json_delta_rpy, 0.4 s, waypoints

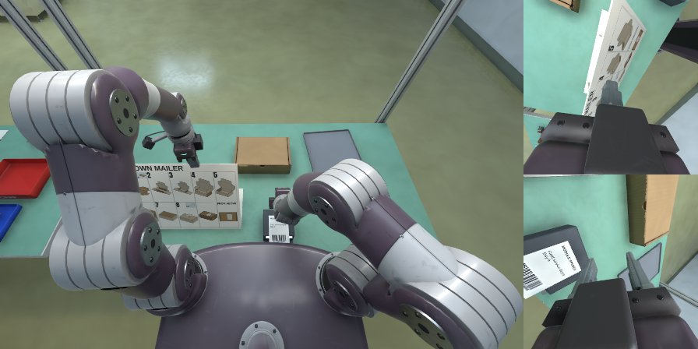R 357 -68 160, 58 1 -81, 81 1 58, 55. L 400 217 322, -1 1 -100, -99 -16 1, 0. Base. Head 0 58. Camera 8 0 884, 53 0 -85, 0 -100 0

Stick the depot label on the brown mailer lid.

{"right": {"position": {"x": 1.1, "y": 0.0, "z": -0.4}, "rotation": {"roll": 0.0, "pitch": 0.1, "yaw": 0.0}}, "left": {"position": {"x": 1.3, "y": 0.1, "z": -0.5}, "rotation": {"roll": 0.0, "pitch": 0.1, "yaw": 0.0}}, "base": {"forward": -105.8, "left": 0.0, "turn_left": -0.1}, "head": {"pan": 0.0, "tilt": -0.1}}
